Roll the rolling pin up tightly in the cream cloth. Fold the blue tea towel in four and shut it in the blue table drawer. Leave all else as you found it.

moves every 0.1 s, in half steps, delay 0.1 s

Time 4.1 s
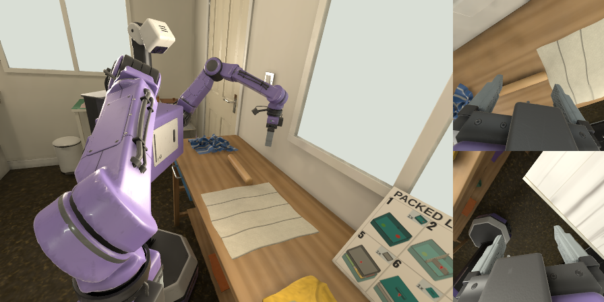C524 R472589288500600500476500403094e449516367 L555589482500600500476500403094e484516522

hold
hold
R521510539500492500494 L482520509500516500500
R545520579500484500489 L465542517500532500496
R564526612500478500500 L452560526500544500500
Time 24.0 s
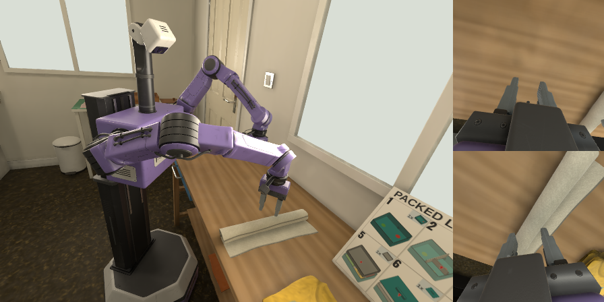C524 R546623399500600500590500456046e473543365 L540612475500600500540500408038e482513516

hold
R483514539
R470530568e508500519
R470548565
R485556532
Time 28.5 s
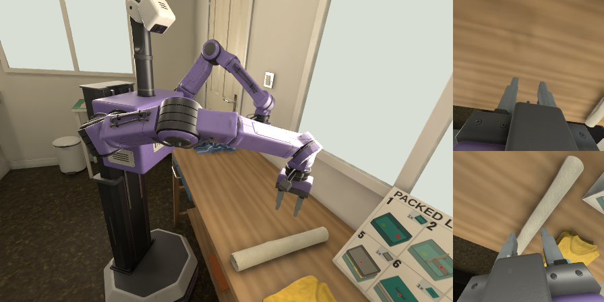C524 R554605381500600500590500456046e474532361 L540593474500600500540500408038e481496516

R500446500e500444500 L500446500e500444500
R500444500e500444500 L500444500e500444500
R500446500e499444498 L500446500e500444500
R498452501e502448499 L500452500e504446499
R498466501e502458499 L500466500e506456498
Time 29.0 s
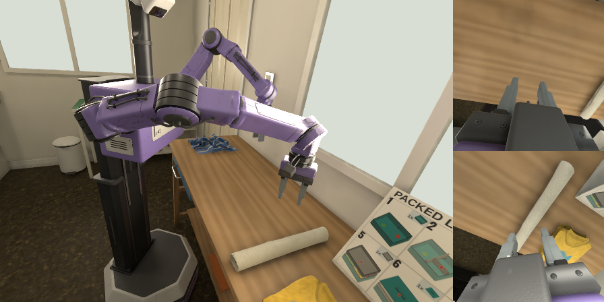C524 R554594381500600500590500456046e474521361 L540582474500600500540500408038e481485516

hold
hold
hold
hold
hold
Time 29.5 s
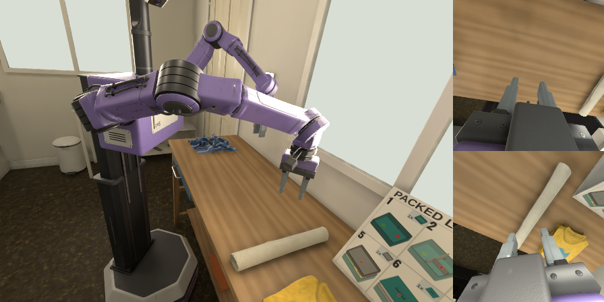C524 R554590381500600500590500456046e474516361 L540578474500600500540500408038e482479516

R499498498 B499500501
B493500506
B484500514
B474499523
R494494505 L491496505 B466499531
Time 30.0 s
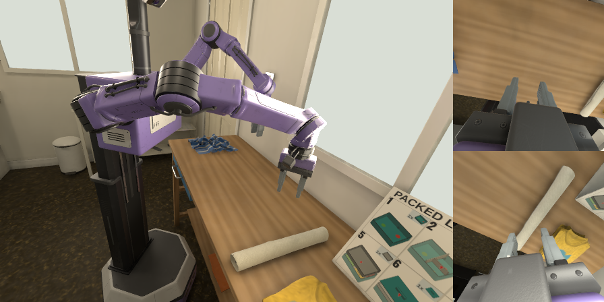C524 R552591385500600500591501458046e473516363 L536578478500600501543501410038e477479518

B457499537
R498496504 B450498543
L496498501 B443498550
B438497554
B434497557
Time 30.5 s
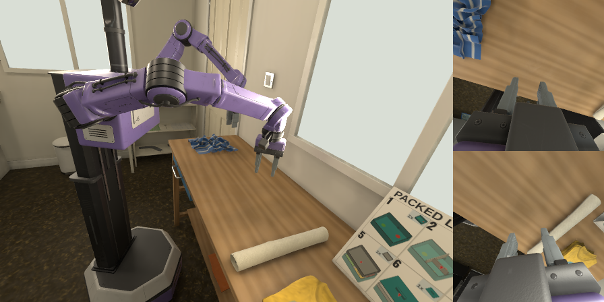C524 R536590413500600500596500473046e463516377 L505578502500600500556500417038e444479531

B431496561
R497498500 B429496562
B429496562
B431496559
B433496558
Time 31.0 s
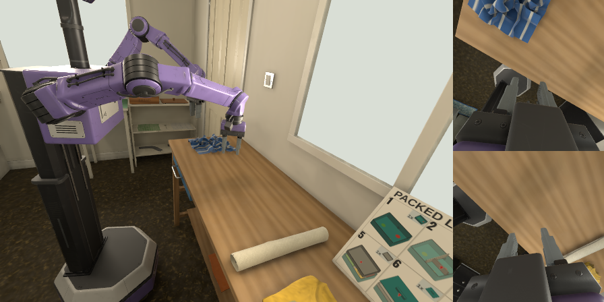C524 R505590448500600500600500495046e442516396 L454578528500600500573500432038e390479542

B437497554
B442497549
B449498544
B456498539
B464498531
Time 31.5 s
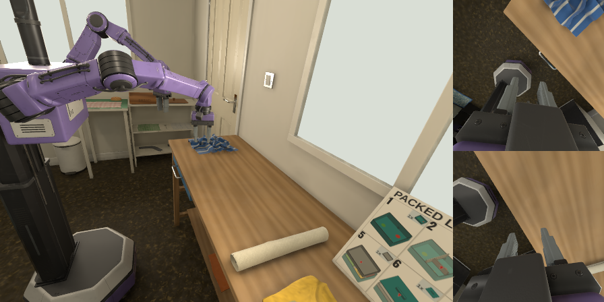C524 R473589470500600500599500514046e421516408 L409578539500600500585500447038e341479541

R504504499 L506502501 B473499524
L506502501 B482499513
R505504496 L509502498 B492499506
hold
R506502498
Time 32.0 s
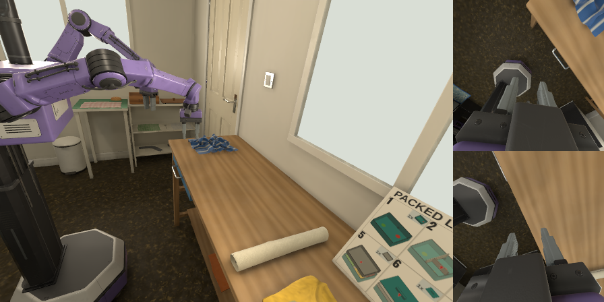C524 R462589475500600500598500520046e412516411 L393578541500600500588500452038e322479537

hold
hold
hold
L497498500
hold
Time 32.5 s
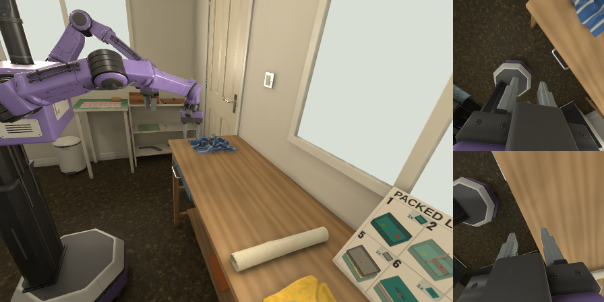C524 R462589475500600500598500520046e412516411 L394578541500600500588500452038e323479537

hold
hold
hold
R478532517504498486500 L495510507500516500503 B500500500
R460568537507494474497 L493522511500532500500
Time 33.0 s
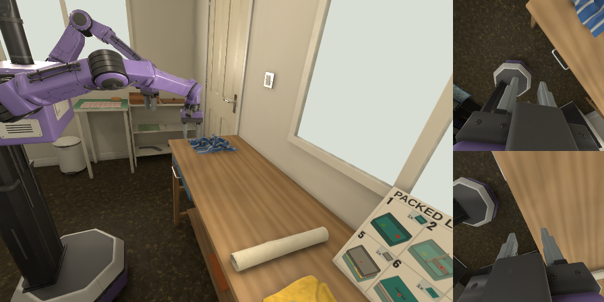C524 R462590476500600500598500520046e412516411 L394578541500600500588500452038e322479537

R443596551511492463500 L491532517500544500500
R438604557514490460500e487484523 L491534520500548500500
R434604558516490459500e482486542 L489536522500548500500
R434604558516490459500e472488571 L489536519500548500500
R432604559516490459500e457492601 L491536517500550500500
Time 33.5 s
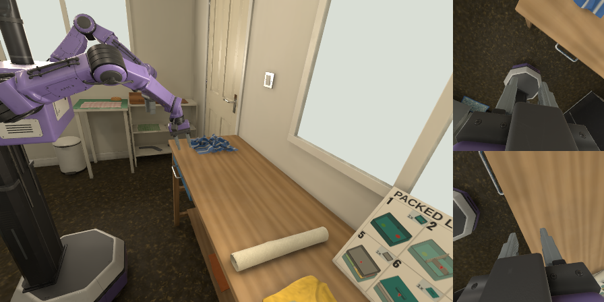C524 R452609486525596508593473524043e410512414 L392584545500600500570500428041e322483543

R432604559515490458500e437498627 L491536517500550500503
R431604558513490459500e437522627 L489534519500550500500
R431604558513490459497e459558602 L489534519500548500500
R431602558514490460497e490598567 L489534519500548500500
R432602559516490459500e508632542 L491536517500548500500
